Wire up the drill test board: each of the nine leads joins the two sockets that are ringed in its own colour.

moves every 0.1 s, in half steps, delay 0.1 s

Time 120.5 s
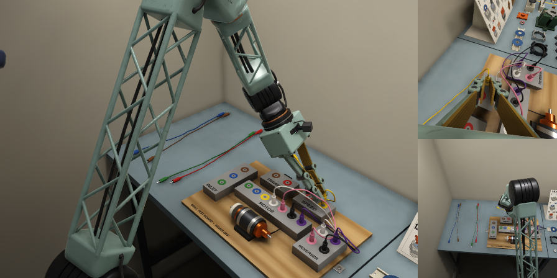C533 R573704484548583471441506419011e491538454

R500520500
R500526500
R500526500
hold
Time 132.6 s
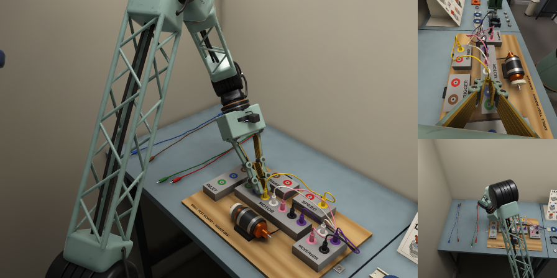C533 R533707497529581449412501452011e478546473

R502506498
R502496498
R502494498
hold
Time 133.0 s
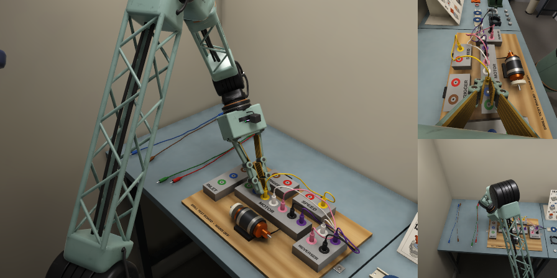C533 R533707497527583451412500452011e478545472

hold
R500500500500500500500
hold
hold
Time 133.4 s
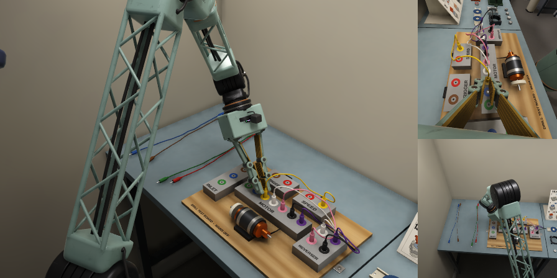C533 R533707497527584452412500452011e478544470

hold
R500500500500500500512
hold
hold
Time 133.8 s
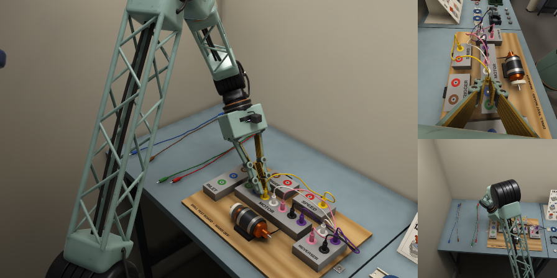C533 R533707497527584452412500452013e478544470

hold
hold
R492486513500498498500
R480466529503494495500
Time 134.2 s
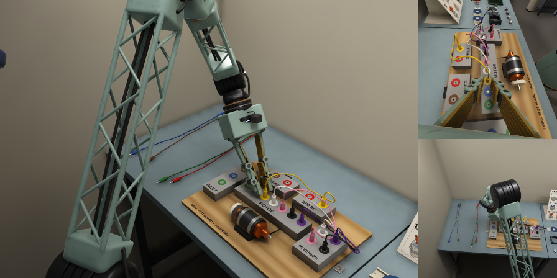C533 R533706497527584452412500452024e478544470

R465440550508488499500
R453424562510480502500
R447420565506472515500
R444424557501464530500
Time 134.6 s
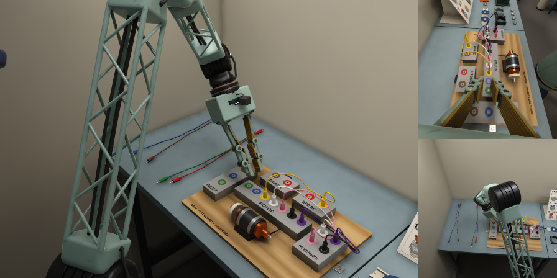C533 R525693508531586460418503443024e470538465

R447440549496458539500
R444454541495456543500
R443474537493454546500
R444486533493454548500
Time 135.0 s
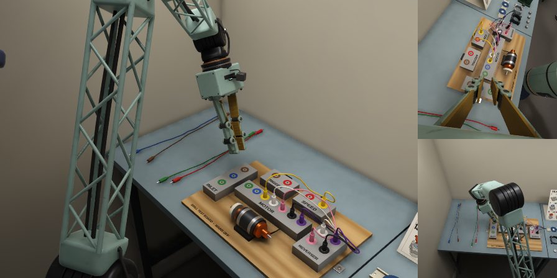C533 R513681518519592465441483421024e464533458

R444498531494454550500
R446508531496454551500
R446518533498454553500
R448524530500454553500
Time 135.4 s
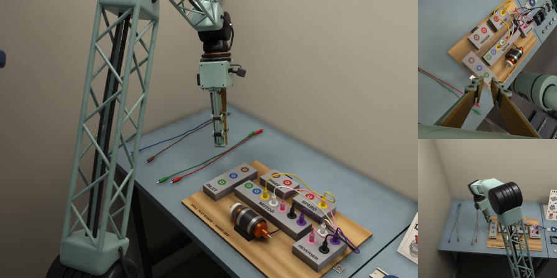C533 R502681524500594465480466408024e466535461

R448530532503454556500
R450536532507456558500
R453542534509456559500
R451548536513456559500
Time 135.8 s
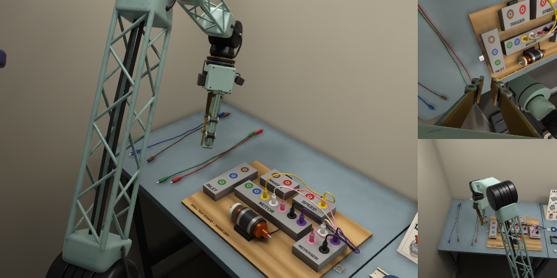C533 R491687531477590463525469408024e472542471

R450562540513460557500
R451568538513466555500
R466568530511476543500
R482554517507488529500
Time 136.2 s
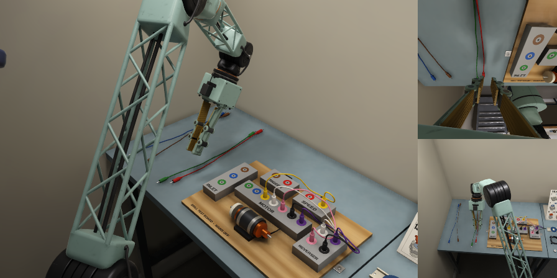C533 R481699539455580460558492419024e481556485

R491532507504496515500
R498516502
hold
hold
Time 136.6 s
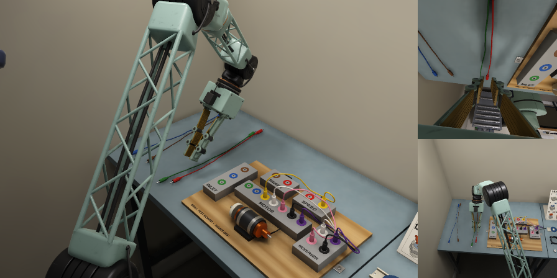C533 R479704540449576460562500421024e485564492

hold
hold
R481512485493500509500
R461526470485498521500
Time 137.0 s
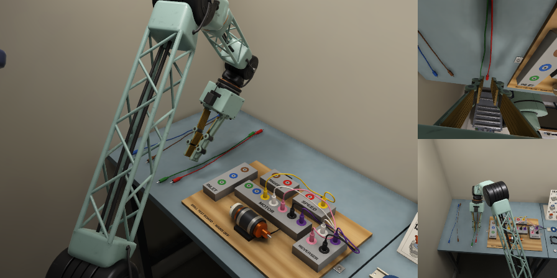C533 R479705540449576460561500421024e485563491

R451550461478498530500
R453562461475498534500
R467560473480500525500
R482546487488500512500
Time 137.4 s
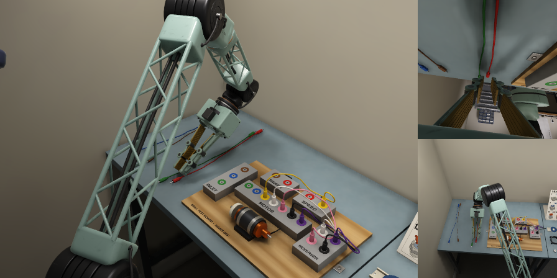C533 R470715533436558450562501422024e490576500

R493522493
R498510498498500500500
R500500500500500500500
hold
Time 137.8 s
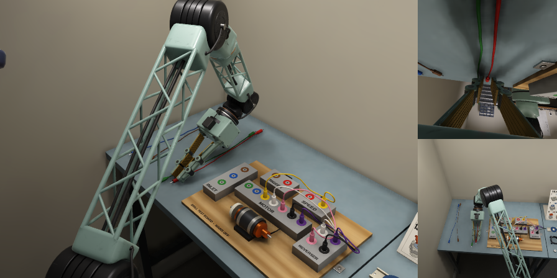C533 R468719531434554448562500422024e492583506

R500500500502500500477
hold
R500500500500500500500
hold
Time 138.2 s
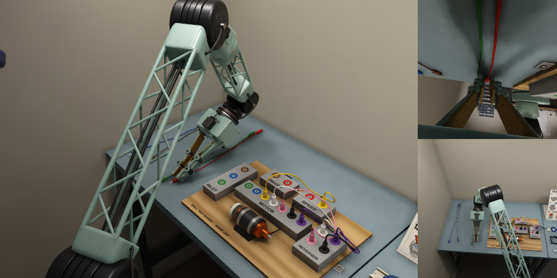C533 R468719531434555448562500422012e492583505

hold
hold
R504474499504500497500
R509446503507502495500
R522416509511502480500
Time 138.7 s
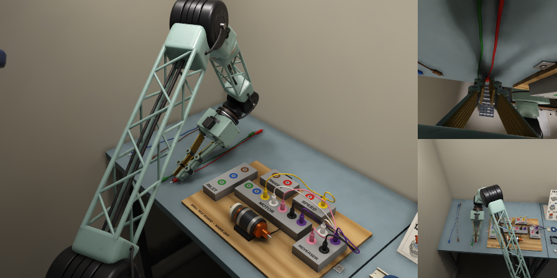C533 R468718532434555448562500422011e492582505

R535404517511502468500
R553398526509506452500
R570404536509512440500
R577410539510516432500
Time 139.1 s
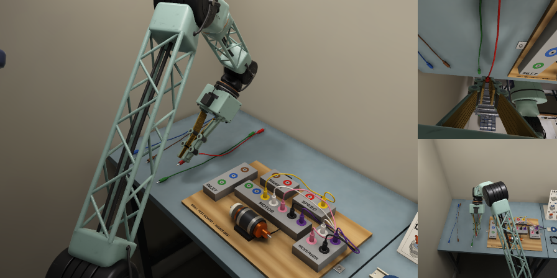C533 R476699535446571455559493419011e484562490

R579416538511520427500
R578426530511524427500
R582434520513530429500
R587446502515534431500
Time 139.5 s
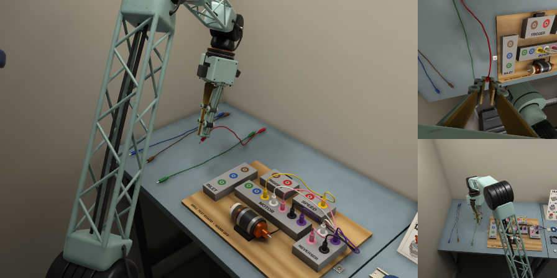C533 R492681542480592466537475411011e472545475

R591456488516536433500
R597470471516538435500
R598484456519538438500
R600494444522536444500
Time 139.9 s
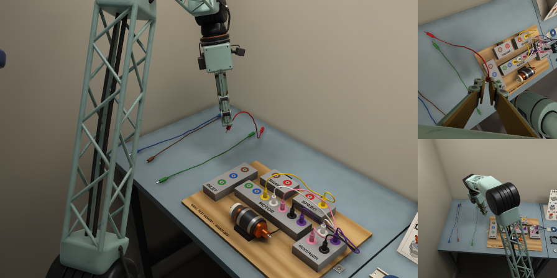C533 R511672540516596476500476403011e464535462

R603498435523536450500
R610502430523536456500
R618508425524536462500
R615516417520534471500
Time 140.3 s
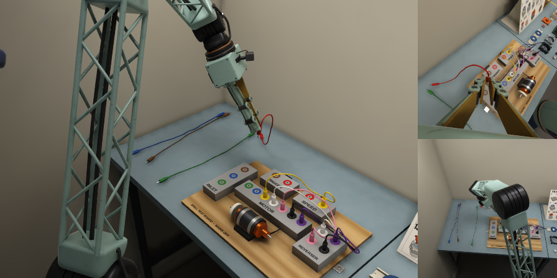C533 R532671527542589483469497405011e462528450

R607528410515530477500
R594542404504526487500
R581558398493522497500
R563576411486518502500
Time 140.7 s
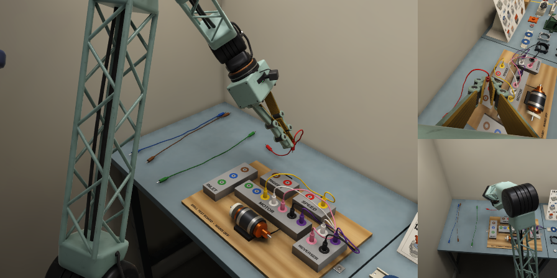C533 R554676509551584483450514415011e469527444

R542592435483514505500
R523588464485508504500
R512570484486504504500
R503540495
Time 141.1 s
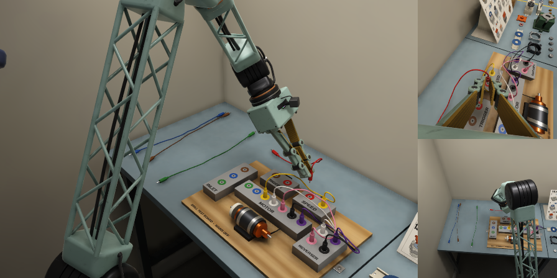C533 R564693495546584471441504419011e482535453

R500518500498500502500
hold
hold
hold
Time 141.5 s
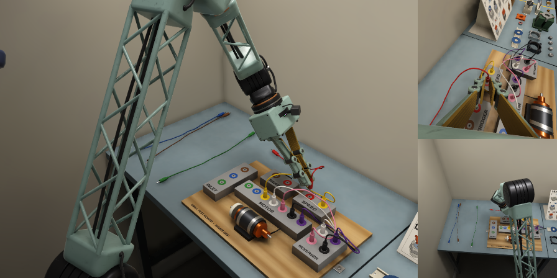C533 R565698494545583468441501419011e485538457

hold
R500502500
R502514500
R502528498
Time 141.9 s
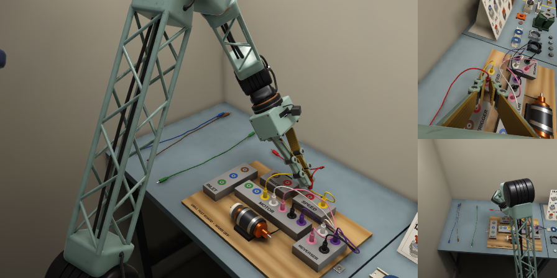C533 R565698494545584468441501420011e485538457

R502534500
R500528500
hold
hold
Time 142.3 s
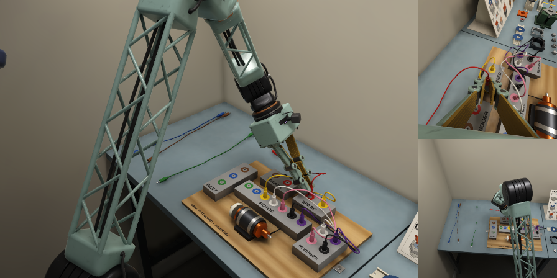C533 R565704494545583467441501420011e487541460

R500502500
hold
R500504500
R500512500
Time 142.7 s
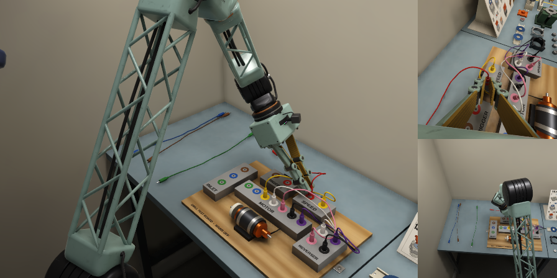C533 R565704494545583468441501420011e487541460

R500520500
R500526500
R500526500
R500526500
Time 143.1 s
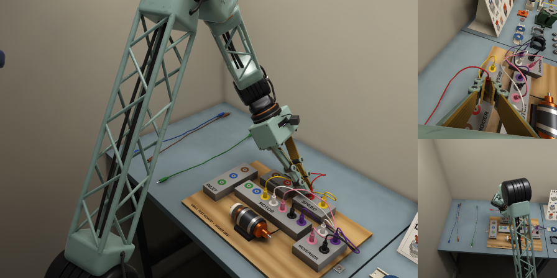C533 R565706494546583467441501419011e488542462

hold
hold
R502506498
R502496498
hold
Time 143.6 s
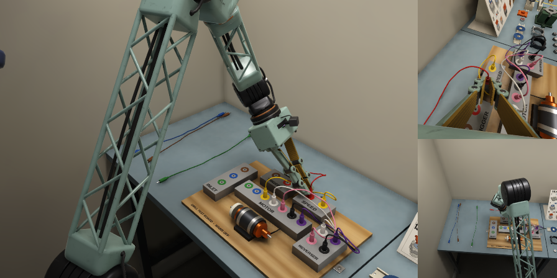C533 R565707494546583467441501420011e488542462

R500496500
hold
hold
R500500500502500502500
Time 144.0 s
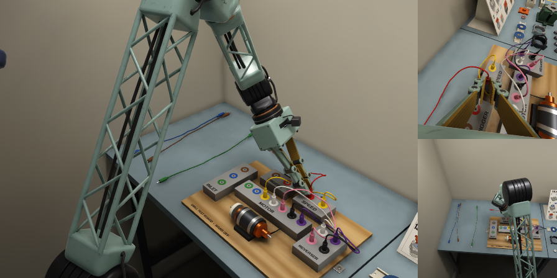C533 R565707494544584468441501419011e488542461

hold
hold
R500500500498500498500
R500500500498500500519
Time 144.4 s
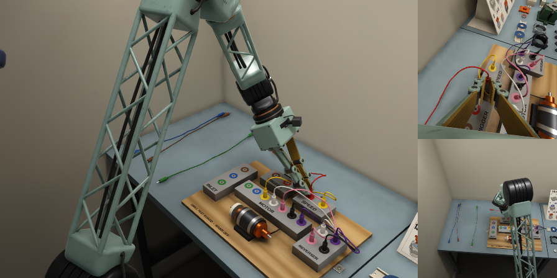C533 R565707494544584469441501419011e488541460

R500500500500500500500
hold
hold
hold
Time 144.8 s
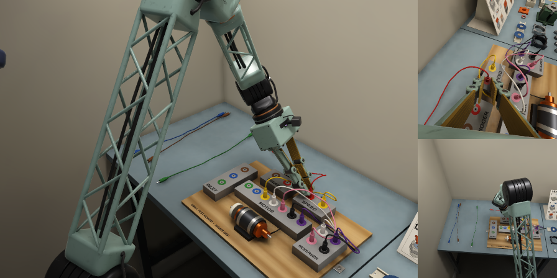C533 R565707494544584469441501420026e488541461

hold
hold
R487486508500498498500
R471466521502494498500
R455438537508496501500
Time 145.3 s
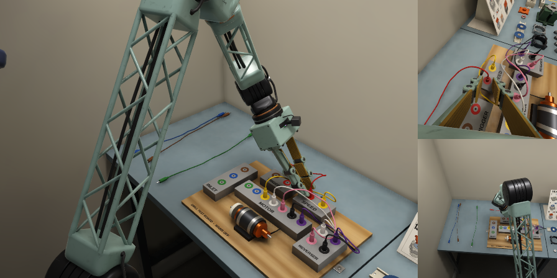C533 R564706494544584469441501419030e487541461

R449418549518502509500
R458412555525512520500
R476420554533518531500
R500440555536522539500
